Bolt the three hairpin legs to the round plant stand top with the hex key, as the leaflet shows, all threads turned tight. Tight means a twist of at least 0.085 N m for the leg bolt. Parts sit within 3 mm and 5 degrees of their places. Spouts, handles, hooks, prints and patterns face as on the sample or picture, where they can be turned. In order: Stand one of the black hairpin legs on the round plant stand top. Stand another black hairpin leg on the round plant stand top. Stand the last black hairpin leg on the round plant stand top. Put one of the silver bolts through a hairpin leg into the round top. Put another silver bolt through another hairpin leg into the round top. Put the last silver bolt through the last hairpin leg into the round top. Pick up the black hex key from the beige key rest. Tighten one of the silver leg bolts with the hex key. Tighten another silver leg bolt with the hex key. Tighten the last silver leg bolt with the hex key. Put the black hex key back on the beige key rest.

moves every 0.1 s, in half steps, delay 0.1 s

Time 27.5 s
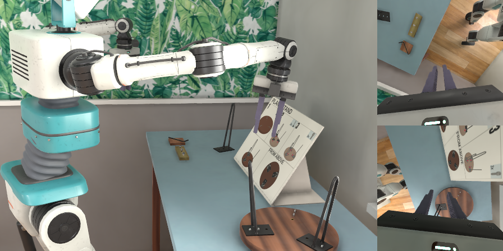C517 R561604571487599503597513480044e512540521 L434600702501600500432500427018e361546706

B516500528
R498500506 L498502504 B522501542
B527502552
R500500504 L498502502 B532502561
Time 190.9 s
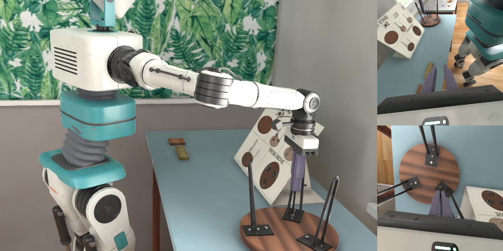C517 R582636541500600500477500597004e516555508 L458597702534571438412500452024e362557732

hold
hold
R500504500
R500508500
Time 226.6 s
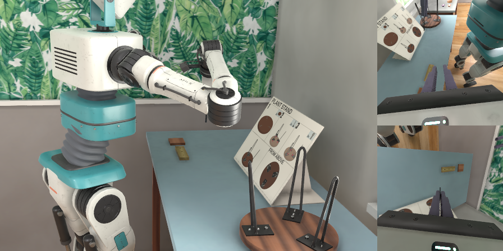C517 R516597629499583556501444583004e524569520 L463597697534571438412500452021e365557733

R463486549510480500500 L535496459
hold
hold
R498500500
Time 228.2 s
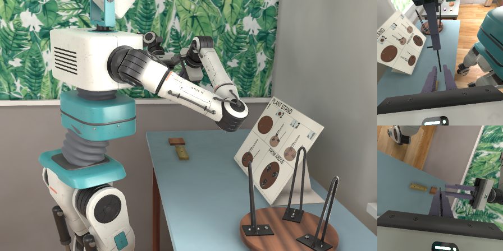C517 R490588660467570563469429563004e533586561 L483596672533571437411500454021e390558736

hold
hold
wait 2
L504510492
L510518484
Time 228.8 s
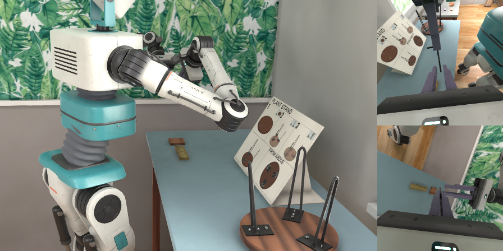C517 R490588660467570563469429563004e533586562 L484596672533571437411500454021e390558736

L510518482
L506512486
L502506492
hold
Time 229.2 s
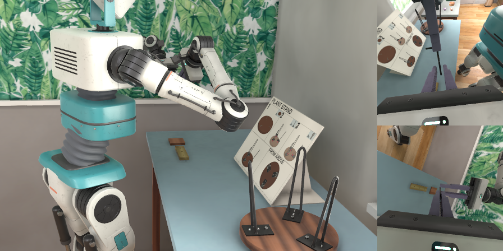C517 R490588660467570563469429563004e533586562 L485599669533571437411500454021e392560735

hold
L500500502500500502479
hold
L500500500500500500500
hold
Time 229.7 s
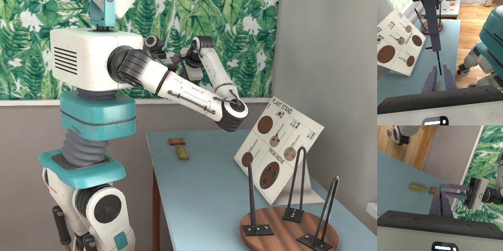C517 R490588660467570563469429563004e533586562 L485599669532571437411499454015e393560735

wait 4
R500500500500500500514
hold
hold
hold
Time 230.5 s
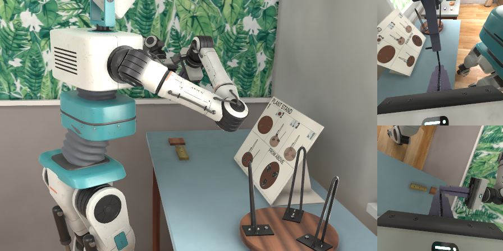C517 R490588660467571563469429563005e533586562 L485599669532571437411499454004e393560735

hold
hold
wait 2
R510482482498500500508 L492520518504498502500
R521464462496500498500 L487540538508496504500
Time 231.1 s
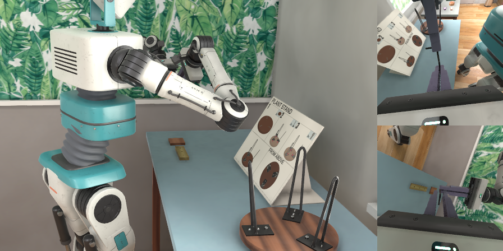C517 R490588660467571562469429564018e533586562 L485600669532571438411500454004e393560735

R537466443488500492500 L485556558514492508500
R549480429478498488500 L489568574520486512500
R560502423472498487500 L496572582522484514500
R566522423470500485500 L502570584524486516500
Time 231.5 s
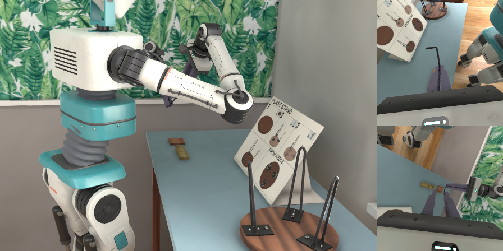C517 R499582647471579554465439571026e536578556 L482613683532580449415499447004e388561735

R566532423468500483500e503464460 L506568584524486518500
R567534425468500483500e501456460 L506568584524484516500
R555528437472500487500e501460464 L506566586524484516500
R539520453480500490500e499468472 L506566586522484518500e532498497
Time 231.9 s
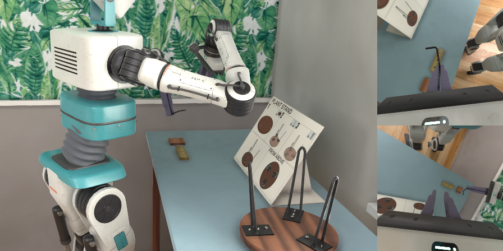C517 R513589630482592534459462583026e536570547 L483628702526591467422499437004e391561735

R522512476490500494500e498482486 L506566584522484518500
L506566582522484518500
L504570580520484520500
R500500500 L504574576520484520500
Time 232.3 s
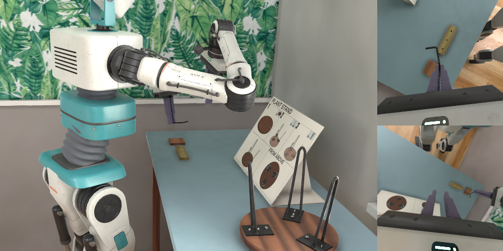C517 R517591626485595528457469585026e536565543 L484641718517597483429499430004e399562734

L501578560520486520500
L501578542518488518500
L500564522512492512500
L500544508506496506500
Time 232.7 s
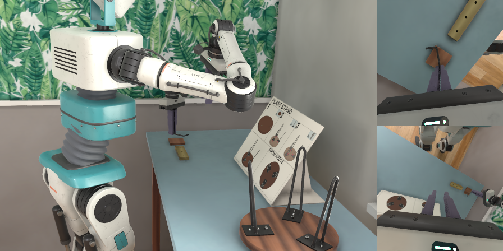C517 R517591625485595528457469585026e536565543 L484660732501600498438499422004e411567730

L498524502
L500512498
L500506498
hold
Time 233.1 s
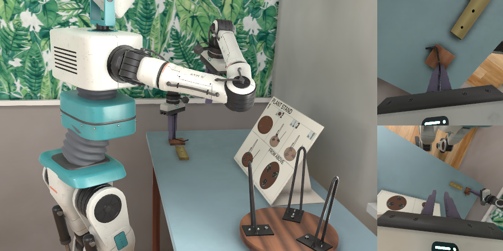C517 R517591625485595528457469585026e536565543 L484664733500600500439500421004e414570729

hold
L500506498500500500514
hold
hold
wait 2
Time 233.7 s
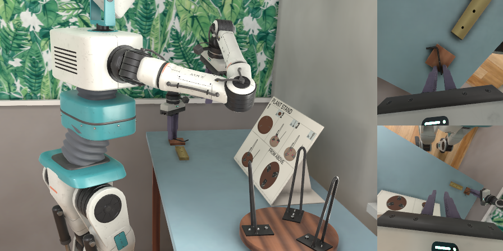C517 R517591625485595528457469585026e536565543 L485664733500600501439501421018e414570729

hold
L498496496
L498478498
L500450500e492470510
L500428498e488458512
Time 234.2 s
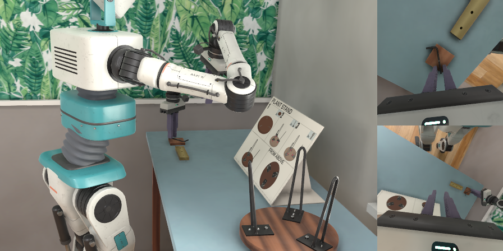C517 R517591626485595528457469585026e536565543 L484661733500600500439500421018e414570729

L500418500e490458510
L500418500
L500428500
L498446500
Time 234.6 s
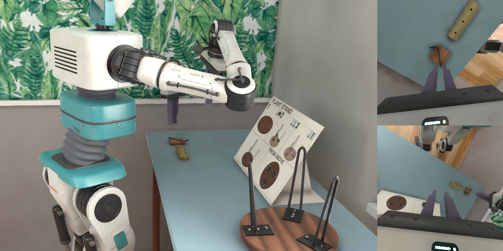C517 R517591626485595528457469585026e536565543 L484643733500600500439501421018e411561731

L500468500
L500488500
hold
hold
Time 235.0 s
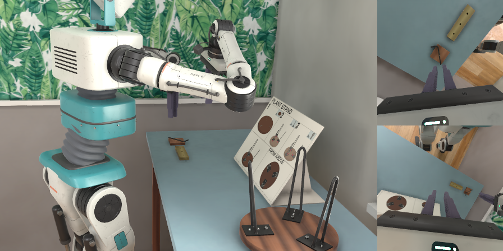C517 R517591626485595528457469585026e536565543 L484637733500600500439500421018e410557732

hold
hold
hold
hold
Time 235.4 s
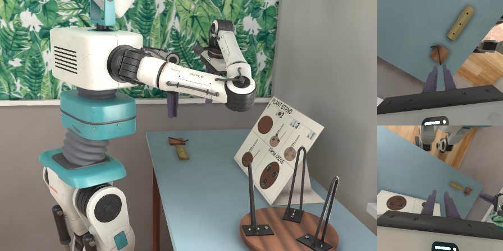C517 R517591626485595528457469585026e536565543 L484638733500600500439500421018e410557732

hold
hold
hold
hold
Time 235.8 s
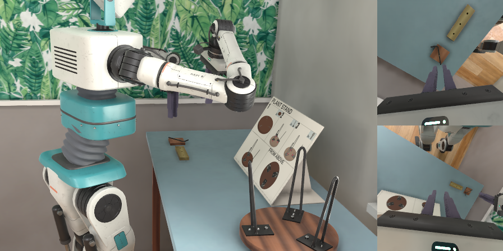C517 R517591626485595528457469585026e536565543 L484638733500600500439500421018e410557732

done
